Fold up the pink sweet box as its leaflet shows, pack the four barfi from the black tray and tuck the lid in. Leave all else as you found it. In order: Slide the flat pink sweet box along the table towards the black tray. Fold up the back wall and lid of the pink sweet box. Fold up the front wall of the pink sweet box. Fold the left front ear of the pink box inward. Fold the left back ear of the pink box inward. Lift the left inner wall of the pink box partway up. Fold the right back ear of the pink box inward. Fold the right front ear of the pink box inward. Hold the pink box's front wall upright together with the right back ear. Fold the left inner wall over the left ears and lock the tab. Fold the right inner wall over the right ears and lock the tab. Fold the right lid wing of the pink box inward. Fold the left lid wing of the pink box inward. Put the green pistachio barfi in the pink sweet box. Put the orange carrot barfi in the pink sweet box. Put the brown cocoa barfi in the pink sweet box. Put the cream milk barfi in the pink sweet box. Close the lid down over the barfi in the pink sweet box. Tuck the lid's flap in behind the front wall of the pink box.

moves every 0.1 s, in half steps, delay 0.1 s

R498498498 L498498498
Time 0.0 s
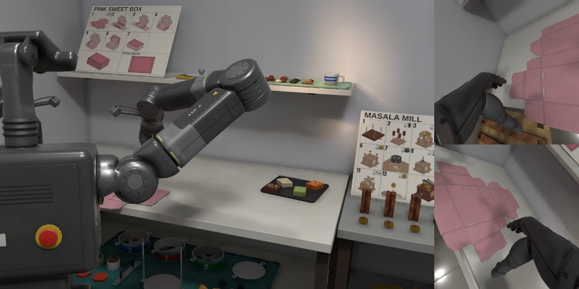C515 R446596571500600500481500598096t515488623i521606624m504606625r487607622l472604602e514529503 L351596593500600500519500402096t515512623i521394624m504394625r487393622l472396602e300581524

hold
L498500498
R498498498e498488504 Le500496496
Re496480506 Le500490492
Re496474508 L498498498e501486490
R500502496e495476510 Le501488488
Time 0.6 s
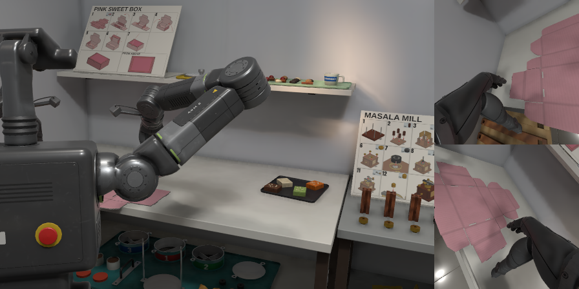C515 R445596571500600500481500598096t515488623i521606624m504606625r487607622l472604602e514527503 L351596593500600500519500402096t515512623i521394624m504394625r487393622l472396602e300580523

Re493472510 Le501484488
Re491468512 Le501482486
Re491466514 Le501480486
Re491464516 Le501478484
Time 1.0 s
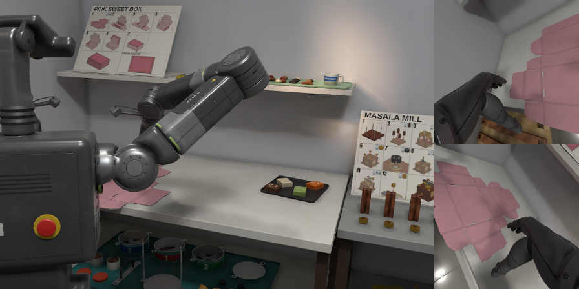C515 R446596571500600499480501598096t515488623i521606624m504606625r487607622l472604602e513522505 L351596593500600499519499402096t515512623i521394624m504394625r487393622l472396602e300576521

R498500498e491464520 Le503476484
Re493466522 Le503476484
Re493468522 Le503476484
Re493470520 Le503474484
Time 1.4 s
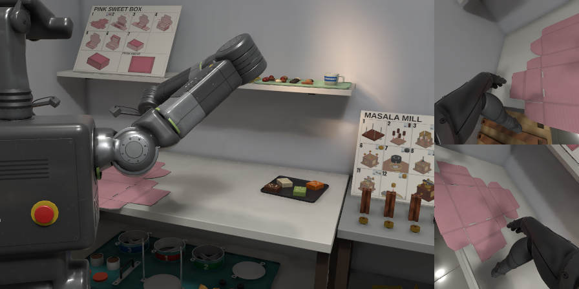C515 R445596571500600499481501598096t515488623i521606624m504606625r487607622l472604602e511514508 L351596593500600499519500402096t515512623i521394624m504394625r487393622l472396602e300572517

Re493472520 Le503474486
Re495474520 Le503476486
Re497476520 Le503476488
R500496498e497478520 Le505476488
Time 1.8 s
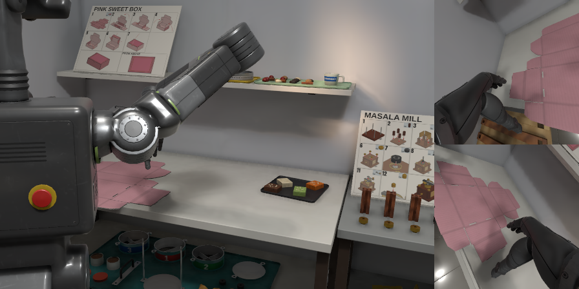C515 R445597571500600499481501598096t515488623i521606624m504606625r487607622l472604602e510508512 L351596593500600499519499402096t515512623i521394624m504394625r487393622l472396602e301566515

Re497480520 Le505474488
Re497482520 Le505474488
Re497482520 L498496498e503472490
Re497484520 Le503474490
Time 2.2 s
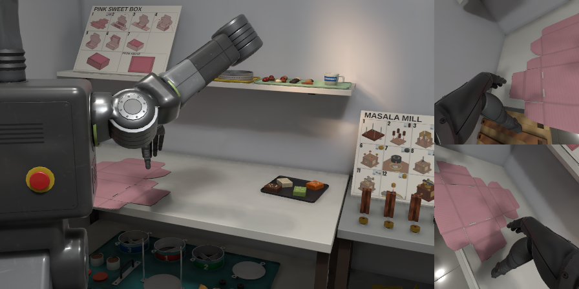C515 R446596571500600499481501598096t515488623i521606624m504606625r487607622l472604602e509504516 L351596593500600499519499402096t515512623i521394624m504394625r487393622l472396602e302561512

R498496496e497486516 Le502478492
Re499490514 Le502482494
Re499492510 Le502486496
Re498494508 Le502490496
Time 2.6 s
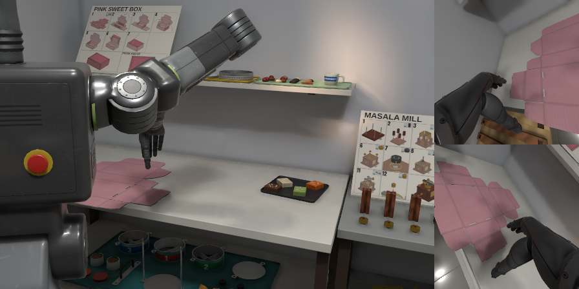C515 R446596571500600499481501598096t515488623i521606624m504606625r487607622l472604602e509501520 L351596593500600499519499402096t515512623i521394624m504394625r487393622l472396602e302556511

L500496496
R498496498e498496504 Le502494500
hold
hold
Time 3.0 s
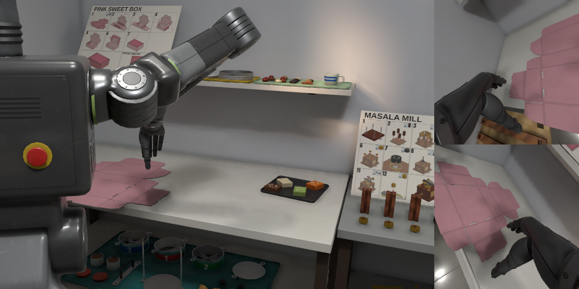C515 R446597571500600499481501598096t515488623i521606624m504606625r487607622l472604602e508500521 L351596593500600499519499402096t515512623i521394624m504394625r487393622l472396602e303555510

hold
hold
hold
B501499497
B505497488
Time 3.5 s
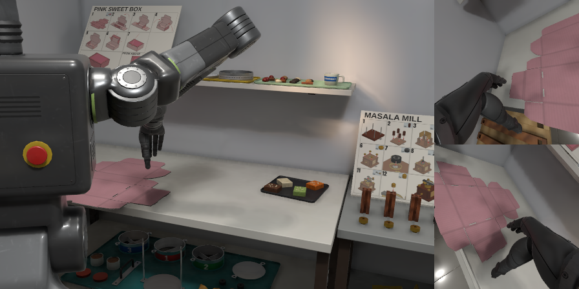C515 R446596571500600500481500598096t515488623i521606624m504606625r487607622l472604602e508500521 L351596593500600499519499402096t515512623i521394624m504394625r487393622l472396602e303555510

B512493475
B518489461
B524485448
B528482437
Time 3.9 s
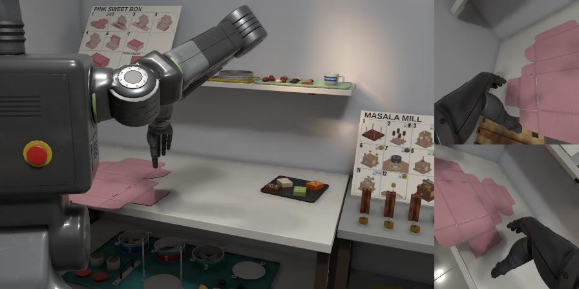C515 R454596571500600500487500599096t515488623i521606624m504606625r487607622l472604602e514500519 L361596600500600500513500401096t515512623i521394624m504394625r487393622l472396602e308554521

B532480430
B533478425
B534477424
B533478425
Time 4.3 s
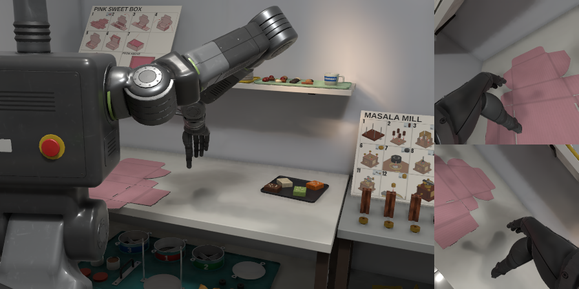C515 R483596573500600499507501600096t515488623i521606624m504606625r487607622l472604602e531500509 L398596620500600499493499400096t515512623i521394624m504394625r487393622l472396602e330554552

B531479429
B528481436
B525484444
B520488456
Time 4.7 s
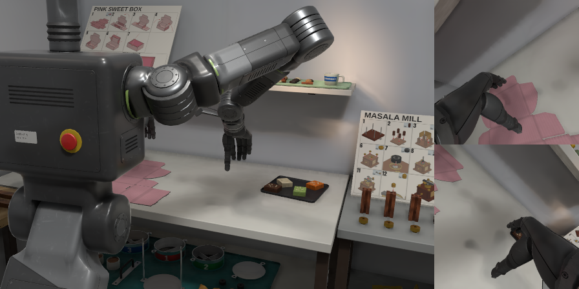C515 R514596568500600500528500596096t515488623i521606624m504606625r487607622l472604602e547500495 L440596631500600499472499404096t515512623i521394624m504394625r487393622l472396602e359554579

B513492470
B507496484
L494496498
hold
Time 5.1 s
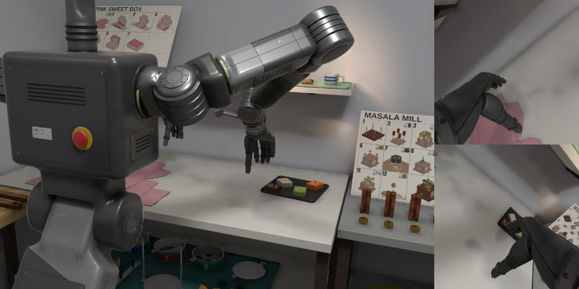C515 R527596563499600500537501593096t515488623i521606624m504606625r487607622l472604602e553500487 L460596633499600500463499407096t515512623i521394624m504394625r487393622l472396602e373554590

hold
hold
hold
hold
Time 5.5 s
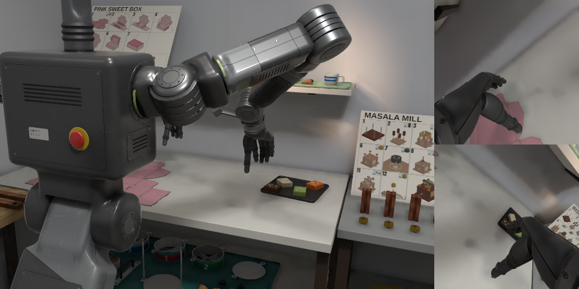C515 R526596563500600500537500593096t515488623i521606624m504606625r487607622l472604602e553500488 L459596633500600500463500407096t515512623i521394624m504394625r487393622l472396602e374554590

hold
hold
L490498493500502500500
L460502472502516500500
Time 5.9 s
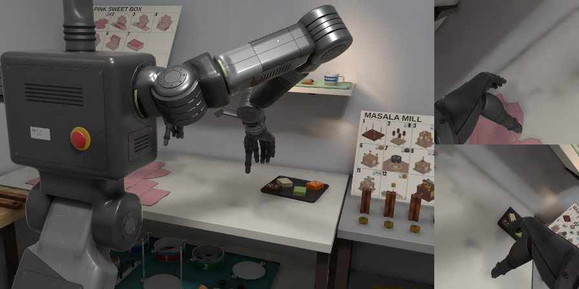C515 R527596563500600500537500593096t515488623i521606624m504606625r487607622l472604602e553500488 L460596633500600500463500407096t515512623i521394624m504394625r487393622l472396602e374554590

L425506448502530500500
L403512436502538500500
L402518434502540500500
L409524439500538502500
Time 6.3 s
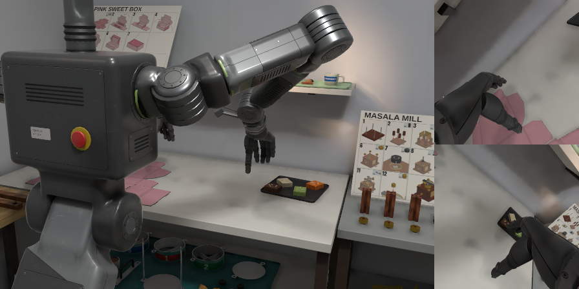C515 R527596563500600500537500593096t515488623i521606624m504606625r487607622l472604602e553500488 L448598625499600501448501415096t515512623i521394624m504394625r487393622l472396602e357556587

L415528443500536502500e396488460
L421532449500534502500
L423536452500534502500
L426538456500534502500
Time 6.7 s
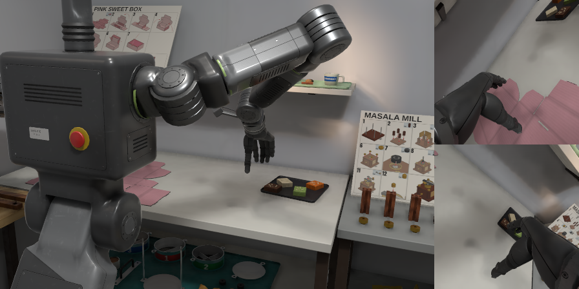C515 R527596563500600500537500593096t515488623i521606624m504606625r487607622l472604602e553500488 L430603614499600503428501431096t515512623i521394624m504394625r487393622l472396602e335555579

L430540460500532500500
L432542464500530500500
L436544468500530502500
L438556470498530502500
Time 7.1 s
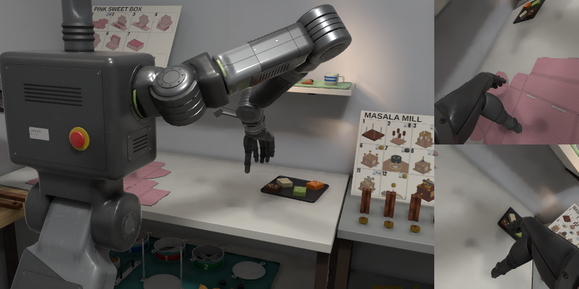C515 R526596563500600500537500593096t515488623i521606624m504606625r487607622l472604602e553500488 L416612606499600504414501449096t515512623i521394624m504394625r487393622l472396602e321551569

L441564475498528502500
L457562484500522502500
L476550491500512500500
L492536498500504500500
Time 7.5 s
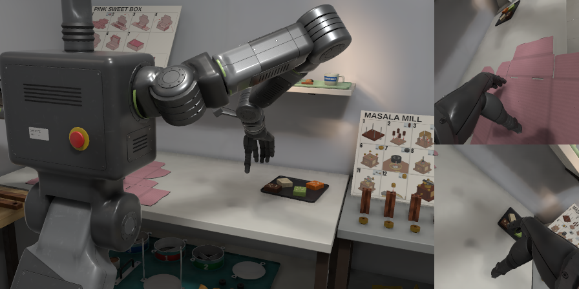C515 R526596563500600500537500593096t515488623i521606624m504606625r487607622l472604602e553500488 L404624601498600503406499467096t515512623i521394624m504394625r487393622l472396602e314550563

L500524498
L502514498
L504514498
L518512499m500498501
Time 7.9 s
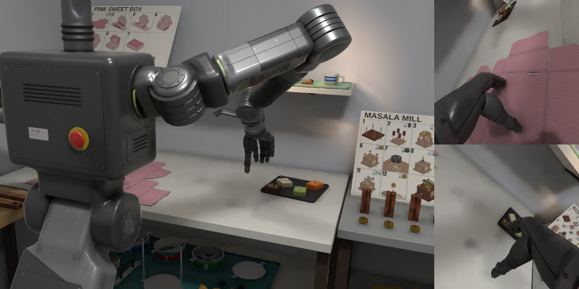C515 R526596563500600500537500593096t515488623i521606624m504606625r487607622l472604602e553500488 L404628600500600504405502468096t515512623i521394624m504395625r487393622l472396602e315551563

L536512498m500497501
L550512495m500495501
L560512493m501494501e542526532
L566512494m501494501
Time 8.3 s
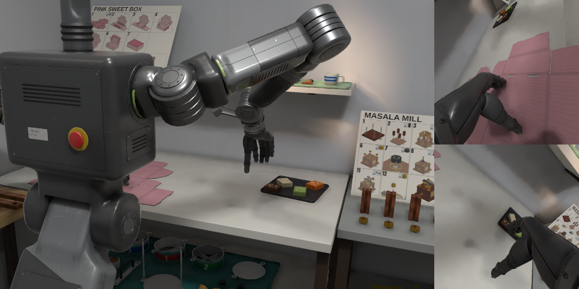C515 R526596563500600500537500593096t515488623i521606624m504606625r487607622l472604602e553500488 L409628600501600505405502468096t515513623i521394624m503397625r487393622l472396602e318554565

L574512494t501498501m501494501
L580512495
L589512493m502497500
L595512493
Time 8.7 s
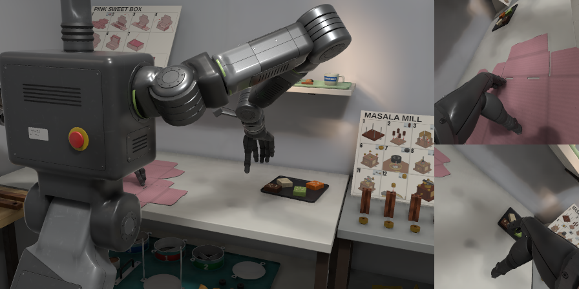C515 R526596563500600500537500593096t515488623i521606624m504606625r487607622l472604602e553500488 L424628600501600505405502468096t515513623i521394624m503391625r487393622l472396602e328560572

L599510494m502500501
L597510493m502502501
L597510491t501497501
L595510491m502502501e593520525
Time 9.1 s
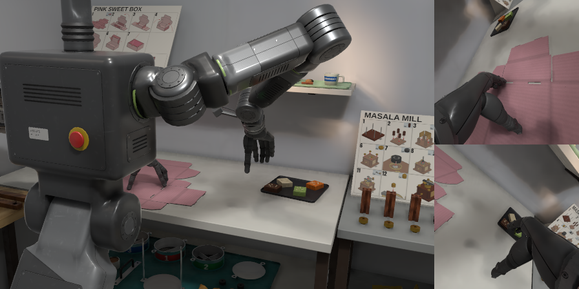C515 R526596563500600500537500593096t515488623i521606624m504606625r487607622l472604602e553500488 L443628599500600504405502468096t515513623i521394624m503390625r487393622l472396602e344567578

L587510493m502502501
L578510494t500498501m502502501
L570512494
L562512496m502501501
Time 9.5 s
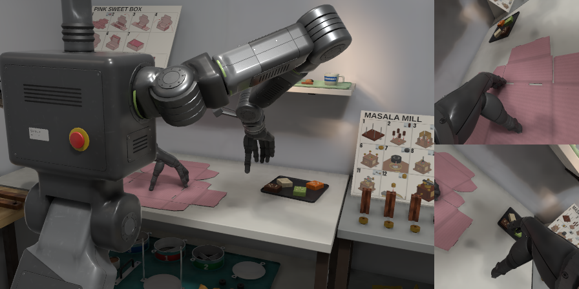C515 R526596563500600500537500593096t515488623i521606624m504606625r487607622l472604602e553500488 L461628598500600504405502468096t516512623i521394624m504394625r487393622l472396602e360570582

L554512495
L550512495
L544512495m501498501
L532512496m501497501
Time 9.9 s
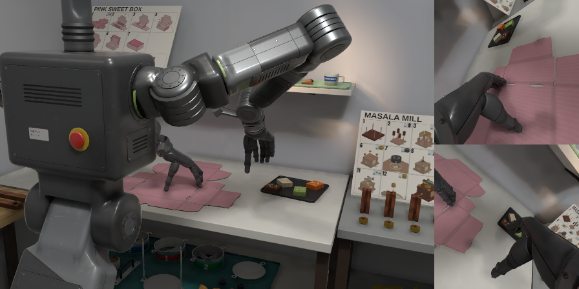C515 R526596563500600500537500593096t515488623i521606624m504606625r487607622l472604602e553500488 L473628597501600504405502468096t515512623i521394624m505396625r487393622l472396602e371572582

L518510497
L506506498t500499500m500496501
L500498498m500496501
L498480498m500496501
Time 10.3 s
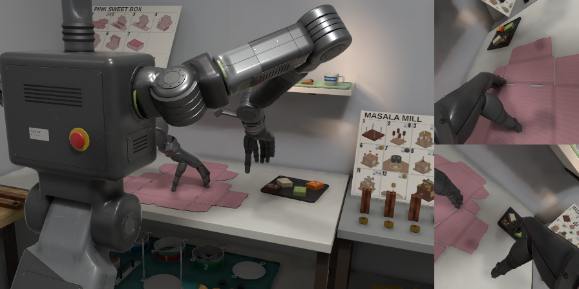C515 R527596563500600500537500593096t515488623i521606624m504606625r487607622l472604602e553500488 L478628597500600504405502468096t515511623i521394624m505396626r487393622l472396602e376572582

L498460500t500501500m500497500
L487450509t500502500m500500499
L471460518498496500500m500502499e475472513
L450468535498490500500
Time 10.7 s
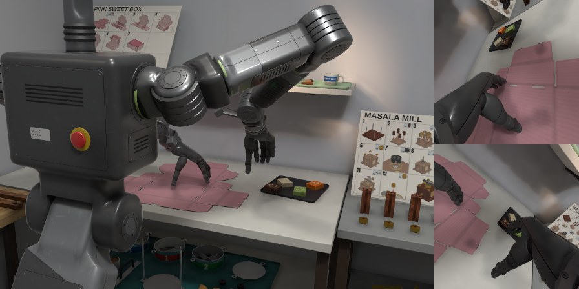C515 R527596563500600500537501593096t515488623i521606624m504606625r487607622l472604602e553500488 L477622598498600503405500468096t515512623i521394624m505392626r487393622l472396602e376570584

L431470550498486498500
L416474563498484498500
L410478569496482498500
L410482573496480498500
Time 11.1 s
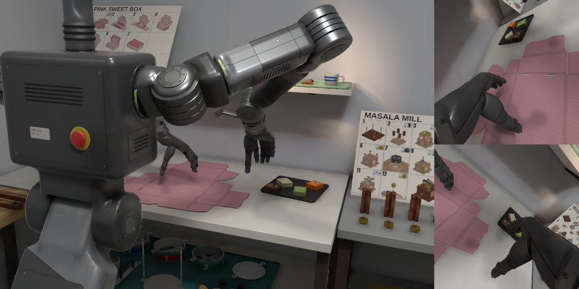C515 R527596563500600500537500593096t515488623i521606624m504606625r487607622l472604602e553500488 L465616607499600502408500461096t515512623i521394624m505394625r487393622l472396602e365565585

L418486573498480500500
L430490568500480500500
L446494563502482502500e476484501
L458498562504480506500e494484506
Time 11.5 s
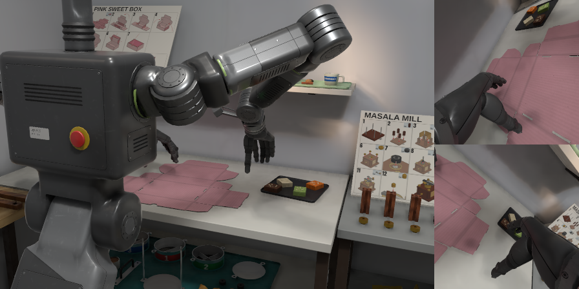C515 R527596563500600500537500593096t515488623i521606624m504606625r487607622l472604602e553500488 L448614622500600500415500448096t515512623i521394624m505394625r487393622l472396602e353562584

L466498564507478512500
L474498567511478519500
L480502567513478523500
L486502569515476525500
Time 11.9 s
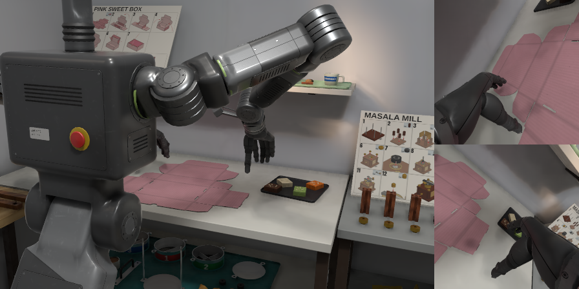C515 R527596563500600500537500593096t515488623i521606624m504606625r487607622l472604602e553500488 L441614635492600504423496436096t515512623i521394624m505394625r487393622l472396602e354559585

L490504566515478527500
L496500542511486519500
hold
hold
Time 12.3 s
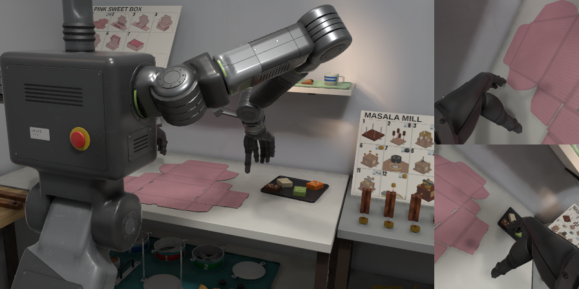C515 R527596563500600500537500593096t515488623i521606624m504606625r487607622l472604602e553500488 L438615648475596510434490425096t515512623i521394624m505394625r487393622l472396602e365557588

hold
hold
hold
hold
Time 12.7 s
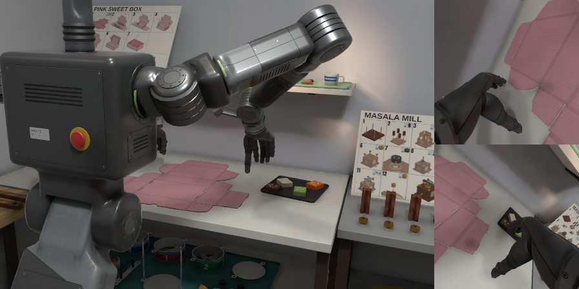C515 R527596563500600500537500593096t515488623i521606624m504606625r487607622l472604602e553500487 L438614648474596511435491425096t515512623i521394624m505394625r487393622l472396602e365557588

Lt516490502i501493497m499497500
Lt547461497i502480490m499488497r499492498l499498499
Lt559431479i504471482m500468489r498479491l496494496
Lt537413459i505470476m500466485r496474486l492488490
Lt494420455m501470481r496474481l491486488
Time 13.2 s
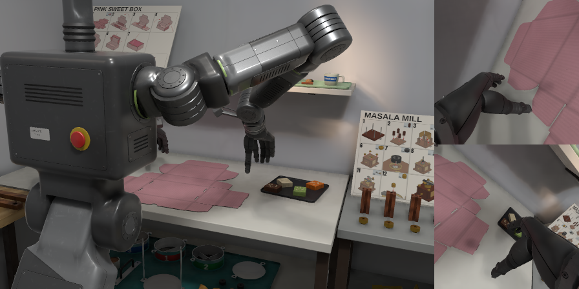C515 R527596563500600500537500593096t515488623i521606624m504606625r487607622l472604602e553500488 L438614648474596511435491425085t563477620i523376615m504378622r487383619l471394601e365557588

Lm500485488l492487487
Lt486482490i501497496m500494494r499494495l496495494
Lt494498501i501502502m500507506r500501502l498498497
Lt495507510i502508508m500554522r501523515l500508506
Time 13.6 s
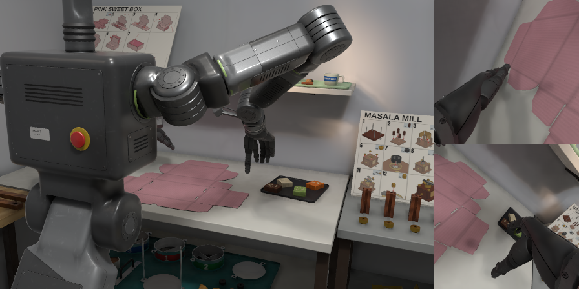C515 R527596563500600500537500593096t515488623i521606624m504606625r487607622l472604602e553500488 L438614648474596511435491425030t561399576i526360602m504349604r483358601l461380589e365557588

Lt487513515i502516512m501599498r504577514l506543515
Lt479518514i502523514m501595456r507599475l514576493
Lt478515508m500552440r506572442l515569458
Lt487508502r503526446l516532450
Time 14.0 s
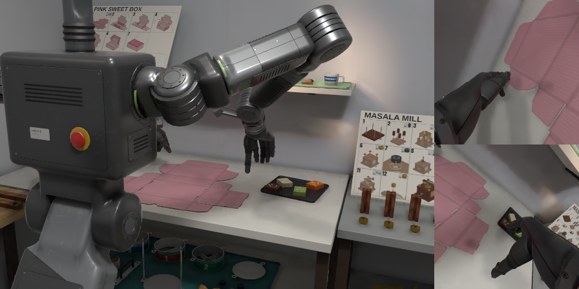C515 R527596563500600500537500593096t515488623i521606624m504606625r487607622l472604602e553500488 L438614648474596511435491425000t547412592i528380617m505448604r487437614l463431606e365557588

Lt495503500i500500499l506504473
Lt499503501i500500499m500500496l500500493
Lt499502501i500498498r500500498l500500498
Ri499500500m500493500r500499500 Lt499502500
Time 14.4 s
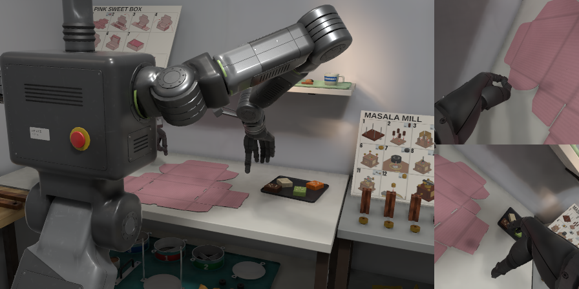C515 R527596563500600500537500593096t515488623i521606624m504606625r487607622l472604602e553500488 L438614648474596511435491425000t533420594i528392623m505460565r490463560l479463558e365557588

Ri497500500m500467494r500480501l501492504 Li501496498l500500498
Ri495500500m501445473r501448487l503463506 Ll500500498
Ri495500500m502450457r502438457l507439486
Rm502473461r502459447l506448460 Li500496498l500499499
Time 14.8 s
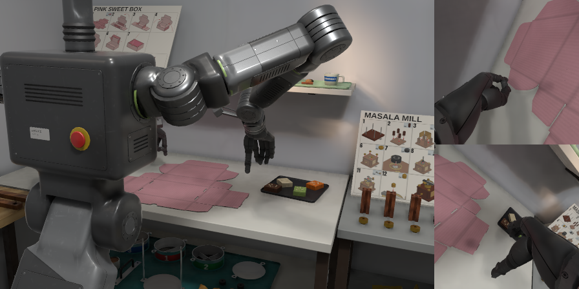C515 R527596563500600500537500593085t515488623i518605624m504570617r488581621l473591608e553500488 L438614648474596511435491425000t532422594i529394624m505460564r490463559l478463555e365557588

Rl504474456
Rm500497492r501499488
Rm500500495r501500498
Rr500500498l501500498
